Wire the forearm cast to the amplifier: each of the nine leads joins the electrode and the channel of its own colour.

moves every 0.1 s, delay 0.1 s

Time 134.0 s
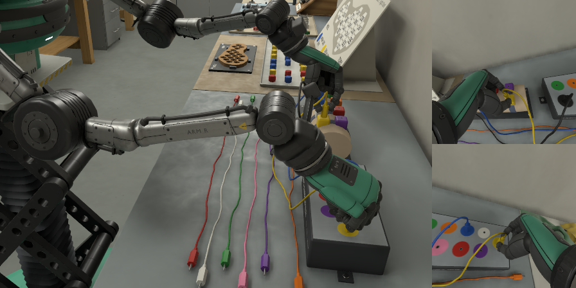C530 R554609378516596522589495456006t518533623i515562625m506545563r490543556l478542551e441576393 L561598459508596473402504483006t518467623i516437625m507455563r490457556l478458551e467569521

Rt498498501m500497506l500499503 Lt498502501i499500501m500501504r500501503l501503504
Rt498499501i500500501m500500505r500498506l500499504 Lm500501508r500502506l500501504
Rt498499501m500500503r500500504 Lm500500505r500500504l500501502
Rm500500502r500500503l501498504 Lm500499504r500500504l500500502
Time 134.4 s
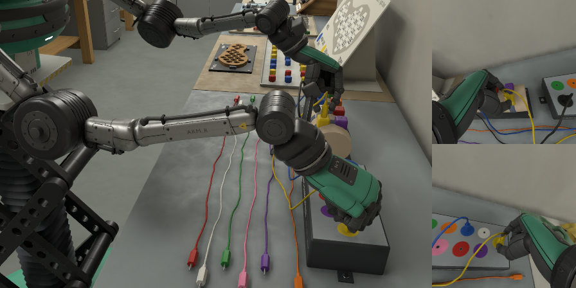C530 R554608378516596522589495456008t517530624i515564625m506543568r490541560l478541554e441576393 L561598459508596473402504483009t516470624i515436625m507457568r490459560l478460555e467569521

R499498500m500500502r500500502 L500498500m500500502r500500503
R499492499499500500500m500500502r500499503l501499503 L500490501501501500500m499500502l501500502
R499484498498499501500m500500502r500500502 L500480501m499500502r500500502
R500474498497499501500m500500502r500500502 L500469502502501500500m500500502r500500502l500500502
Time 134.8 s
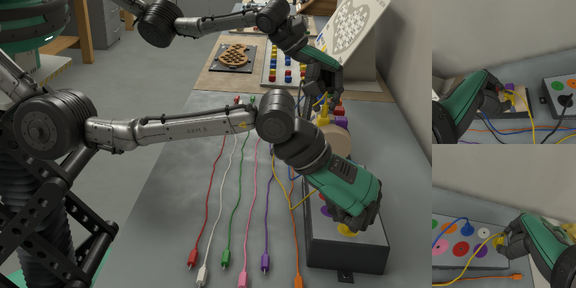C530 R553607378516596521589495456009t515530625i515564626m506543570r490540564l479539558e441576393 L561597459508596474401504483009t516470624i515436626m507457572r490459564l478461557e467569521

R499468498497499501500t500499500i500501500m500500502 L499461504503501500500t499502501i500498500r500501501l500500502
R495464498495499502500m500500502 L497455509505502500500m500500501e511482506
R489466498493498503500m500500502 L493456517506503500500
R480478500491497504500m500501502 L485472531508505500500
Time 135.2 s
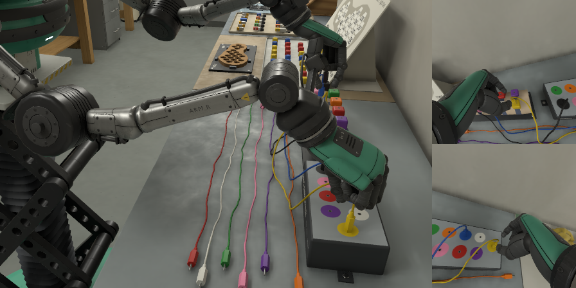C530 R553596377514598517590495457010t515529625i515565626m506543573r490540566l479539559e443573391 L560583461508597477401504485011t515472625i515435626m507456574r490460566l478461559e471564522

R472494502489496505500 L476491543510505501500
R467504504488496505500 L472505550511505501500
R465506505488496505500 L472507551511505501500
R464507505488496505500 L472508551511506501500
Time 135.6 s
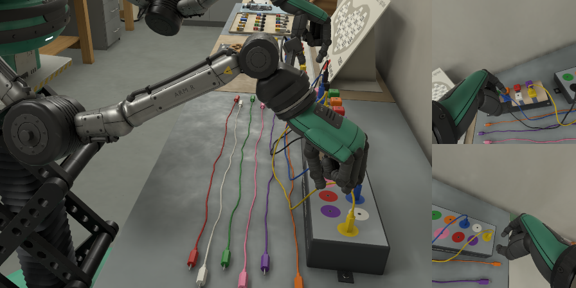C530 R544591377509599505592494461011t515529625i515565626m506544574r490540566l479539559e438577389 L554576474507599488401506491012t515472625i515435626m506456574r490460566l479461560e469565534

R465508504487496506500 L471507550511506501500
R465508504487496506500 L471508550512506501500
R466509504488496505500 L472508550512505501500e476499546
R468509504488496505500 L472508551511505501500
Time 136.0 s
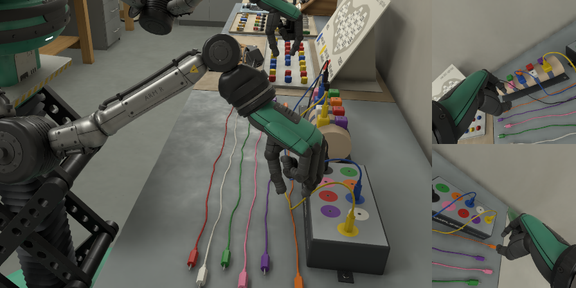C530 R530593378503599488594494467011t515529625i515565626m506544575r490540566l479539559e428583386 L543579494506600502400506499012t515472625i515435626m506456574r490460566l479461560e461569552

R469509504487496506500 L472508551511505501500
R470510504487496506500 L472513549512506501500
R469512504486495506500 L473518547513506501500
R465517504487496506500 L475527543512506501500
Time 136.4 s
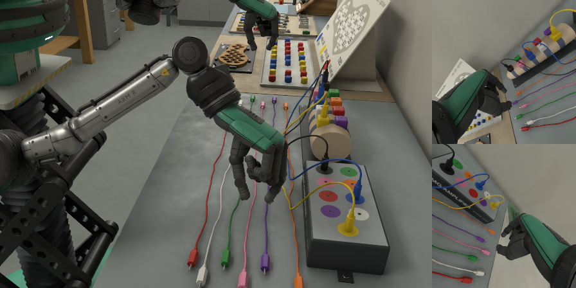C530 R515597379497595468597495474011t515529625i515565626m506544575r490540566l479539559e418587383 L530583517506598519400505509012t515472625i515435626m506456574r490460566l479461560e450567570

R462522504488496505500 L478536538511505501500
R464526504490497504500 L484545529509504500500
R470528503491497504500 L488549521508503500500
R478527502493498504500 L492548514506503500500
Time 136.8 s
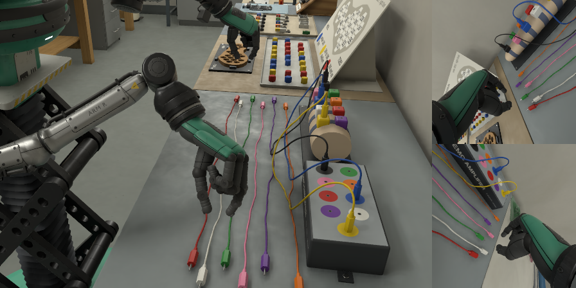C530 R501605380493588452598497481011t515529625i515565626m506544575r490540566l479539559e405589379 L521596533508594533401502517012t515472625i515435626m506456574r490460566l479461560e436562583

R484524501494498503500 L495543511505502501500
R488519501495499502500 L496535508504502500500
R491514501496499501500 L497526505504501500500e497502500
R495508501 L498515503502501500500e499500501
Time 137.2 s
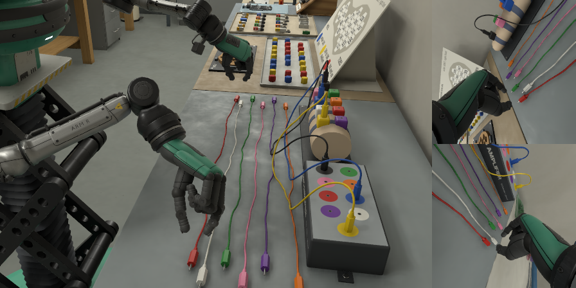C530 R493615380491583445599500483011t515529625i515565626m506544575r490540566l479539559e397590378 L519613538508591540402500520012t515472625i515435626m506456574r490460566l479461560e430563585

R498503500 L500505501
hold
hold
hold
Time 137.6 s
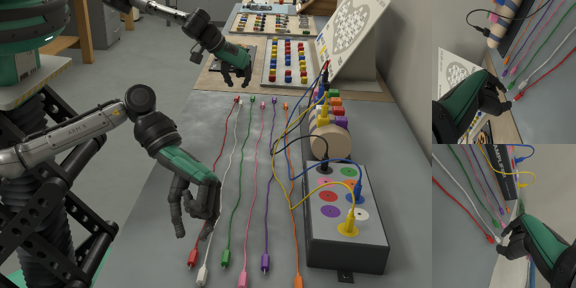C530 R492617381491582443599500484011t515529625i515565626m506544575r490540566l479539559e396590378 L518617539509591541402500521012t515472625i515435626m506456574r490460566l479461560e430563585

R500504500 L499504500505501499500
R500509500500500501500 L499510501510502497500
R500512500 L499513500513502497500
R501512499 L499513501512502497500
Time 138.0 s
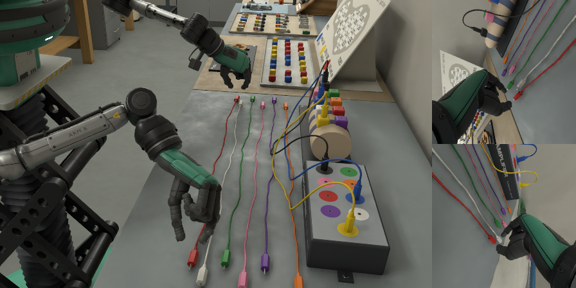C530 R492618380490582443599500484011t515529625i515565626m506544575r490540566l479539559e396590378 L518619539511588547403500522012t515472625i515435626m506456574r490460566l479461560e430565584

R500513499 L499513500
R500512500 L499513501
R500511501 L499511500
R500509500 L500510500
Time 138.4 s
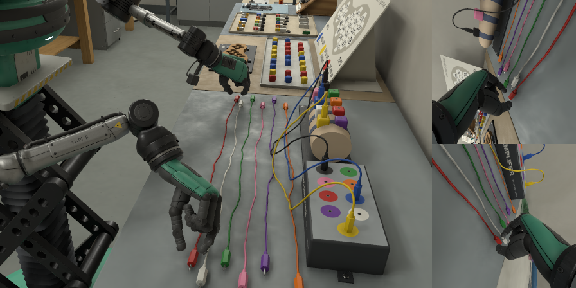C530 R492624380490582443599501484011t515529625i515565626m506544575r490540566l479539559e395591378 L518624540514582555403500524012t515472625i515435626m506456574r490460566l479461560e430568581

R500507500e499498498 L500508500
R500506499 L500505500
L500502500
R499502500
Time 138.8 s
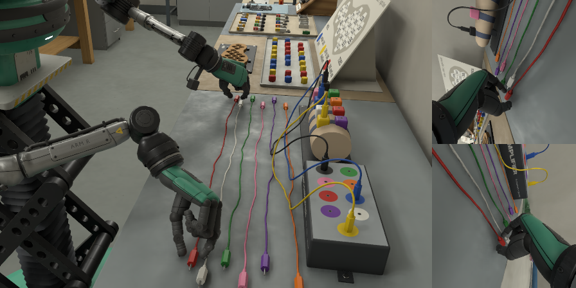C530 R493626380490582443599500484011t515529625i515564626m506544575r490540566l479539559e395590378 L518627540514582555403500524012t515472625i515435626m506456574r490460566l479461560e430569580

Ri500501500
hold
L500500500
hold
L500502500
Rt500499500
Rt500499499
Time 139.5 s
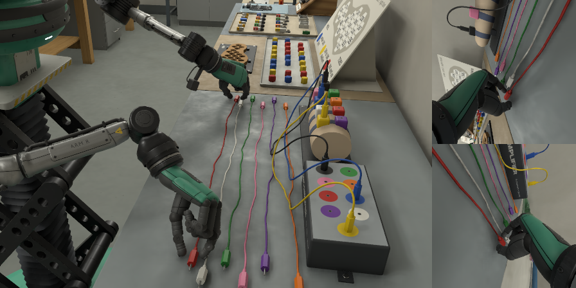C530 R492626380490582443599500484011t515529625i515565625m506544575r490540566l479539559e395590378 L518627540514582555403500524012t514472625i515435626m506456574r490460566l479461560e430570580

hold
Ri499501500 Lt502500499
hold
Rt500501501i500498500 Lt501495500i500503500
Rt500503501i500495500 Li501505500
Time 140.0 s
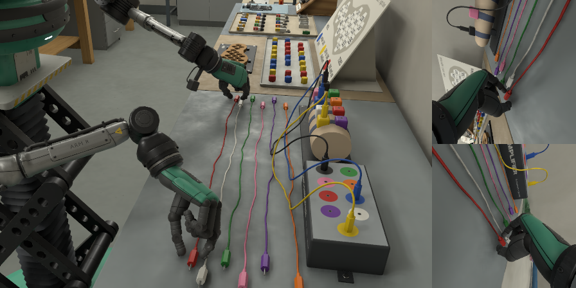C530 R492626380491582443599500484012t515528624i515565625m506544575r490540566l479539559e395590378 L518628540514582555403501524012t515472624i515435626m506456574r490460566l479461560e430570580

Li501506500
Rt501505500i501494500 Lt501494500i501507500
Rt500506500i501493500 Lt501494500i501507500
Ri501493500 Li501508500
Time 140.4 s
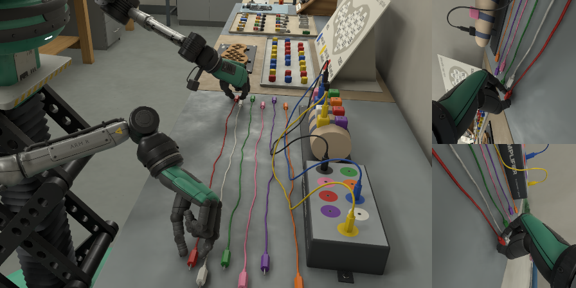C530 R493626380491582443599500484006t515532625i515562626m506544575r490540566l479539559e395590378 L518627540515582555403501524003t515466625i516439626m506456574r490460566l479461560e430570580

Rt500505500i501491499 Lt500498499i500505499
R499502500501500501500t500505500i501493499 Lt500494498i501508497m500500499l500500499
Rt500505498i501491497m500500499 Lt501490496i502512495m500500497r500500497l500500497
Rt501509497i502487496m500500497r500500498l500500498 Lt502487496i503514495l501500497
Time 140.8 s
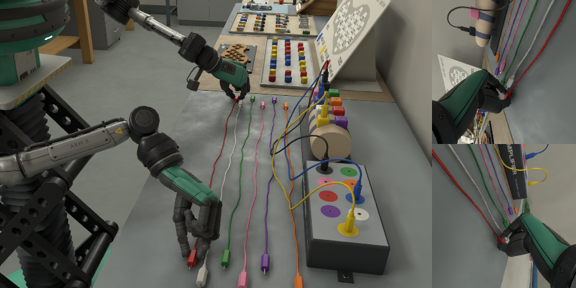C530 R493626380491582443599500484002t515535625i515559627m506544575r490540566l479539559e395590378 L518627540515582555403501524002t515465625i515441627m506456574r490460566l479461559e430570580

R498502500t502512495i503484494r500500497l501500497 L498502500t501491497i502510496m500500497r500500497
R492501502t501511496i502486495m500500497 L492500500t501493498i501508497m500500497r500500497l501499498
R485500503500499501500t501507498i502489497m500500497r500500497l501501497 L485499501501499501500m500500497l500500498
R477500505i502491497m500500497r500500497 L477499502m500500497r500499498l500500498
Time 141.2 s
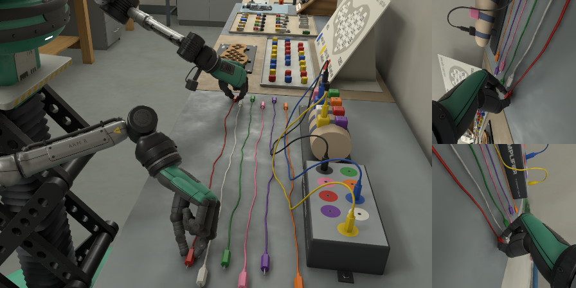C530 R492626380491582443599500484000t515536624i516557626m506544572r490540563l479539557e394590378 L517627540514582555403501524000t515464624i516442626m506456570r490460562l479460556e430569581

R471500506500498500500m500500497 L470499503500498500500m500500497r500499498l500499498
R464500507500497500500m500500497r500501498l500501499 L463499503500498500500t501494498i501506498
R460500508500497500500t501509497 L458500504500498500500r499499499
R458500508500497500500 L457500504500498500500t501493498i501507498m500500499r499499499
